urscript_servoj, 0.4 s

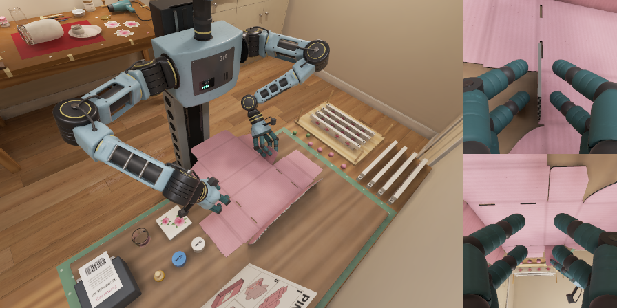R joints 111 68 -120 98 -52 68 17, 468 -257 131, -2 53 -85, -100 -1 2, 27, tips 18 -22 131, 19 21 131, -19 21 131, -19 -21 131. L joints 100 23 -134 138 -164 84 53, 408 70 60, 78 -12 -61, 1 -98 20, 22, tips 19 20 131, 19 -19 131, -19 -19 131, -19 18 131. Torso joints 617. Base. Camera 741 -486 782, -45 45 -77, 65 76 6
servoj([1.9357, 1.1923, -2.0957, 1.7031, -0.9102, 1.1783, 0.2945]) # right
rq_move(194) # right
set_thumb([0.018, -0.022, 0.131]) # right
set_index([0.019, 0.021, 0.131]) # right
set_middle([-0.019, 0.021, 0.131]) # right
set_ring([-0.019, -0.021, 0.131]) # right
servoj([1.7507, 0.4098, -2.3459, 2.4114, -2.8696, 1.4680, 0.9173]) # left
rq_move(204) # left
set_thumb([0.019, 0.020, 0.131]) # left
set_index([0.019, -0.019, 0.131]) # left
set_middle([-0.019, -0.019, 0.131]) # left
set_ring([-0.019, 0.018, 0.131]) # left
set_torso([0.617])
set_base([0.000, 0.000, 0.0000])

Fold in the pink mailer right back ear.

servoj([1.9333, 1.1923, -2.0963, 1.7025, -0.9098, 1.1760, 0.2922]) # right
rq_move(195) # right
set_ring([-0.019, -0.020, 0.130]) # right
servoj([1.7620, 0.3672, -2.3706, 2.4096, -2.8557, 1.4755, 0.9615]) # left
rq_move(224) # left
set_thumb([0.019, 0.014, 0.131]) # left
set_index([0.019, -0.015, 0.131]) # left
set_middle([-0.019, -0.015, 0.131]) # left
set_ring([-0.019, 0.015, 0.131]) # left
set_torso([0.618])
set_base([0.000, 0.000, -0.0001])
